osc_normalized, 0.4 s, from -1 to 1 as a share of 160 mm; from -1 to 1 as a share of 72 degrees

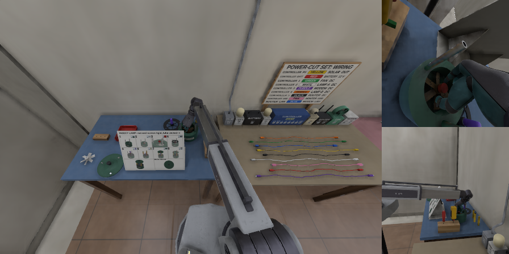R 662 391 85, 14 13 -98, -96 26 -11, 19, tips 15 20 122, 15 74 123, 6 35 82, -8 30 73, -18 31 66. Base. Camera 29 192 893, 62 17 -77, 27 -96 0

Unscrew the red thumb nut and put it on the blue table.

[0.000, 0.004, 0.001, 0.000, 0.000, -0.614, 0.58, 0.000, 0.000, 0.000, 0.000, 0.000, 0.000, 0.001, 0.007, 0.021, -0.006, 0.007, 0.019, 0.000, 0.000, 0.000, 0.000, 0.000, 0.000]
